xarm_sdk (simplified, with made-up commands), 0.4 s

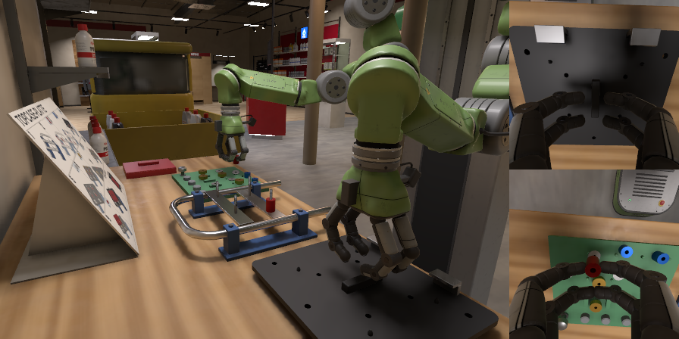R 430 -379 43, 0 -1 -100, -11 99 -1, 14, tips 18 -16 130, 18 14 131, -18 6 127, -18 -6 127. L 491 248 42, 0 0 -100, 0 100 0, 24, tips 18 20 131, 18 -20 131, -18 -20 131, -18 20 131. Base. Camera 818 536 302, -44 -85 -28, -89 46 0
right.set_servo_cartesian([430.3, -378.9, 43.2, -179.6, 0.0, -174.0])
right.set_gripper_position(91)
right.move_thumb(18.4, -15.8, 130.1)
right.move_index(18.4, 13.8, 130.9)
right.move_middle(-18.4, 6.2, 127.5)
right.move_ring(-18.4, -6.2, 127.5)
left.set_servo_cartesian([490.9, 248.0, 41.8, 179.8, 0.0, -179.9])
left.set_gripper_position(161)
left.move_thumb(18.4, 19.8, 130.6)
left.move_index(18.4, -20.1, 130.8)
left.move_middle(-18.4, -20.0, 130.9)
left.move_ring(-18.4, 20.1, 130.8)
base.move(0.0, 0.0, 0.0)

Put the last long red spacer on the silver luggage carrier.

right.set_servo_cartesian([455.9, -298.6, 82.5, -180.1, 0.2, -173.9])
right.set_gripper_position(0)
right.move_thumb(18.4, -7.9, 125.8)
right.move_index(18.4, -0.3, 123.5)
right.move_middle(-18.4, 0.4, 124.3)
right.move_ring(-18.4, -0.4, 124.3)
left.set_servo_cartesian([491.0, 248.6, 41.6, 179.9, 0.0, -179.9])
left.set_gripper_position(159)
left.move_thumb(18.4, 20.5, 131.0)
left.move_index(18.4, -19.6, 130.9)
left.move_middle(-18.4, -19.6, 130.9)
left.move_ring(-18.4, 19.5, 130.9)
base.move(-0.1, -0.1, 0.0)
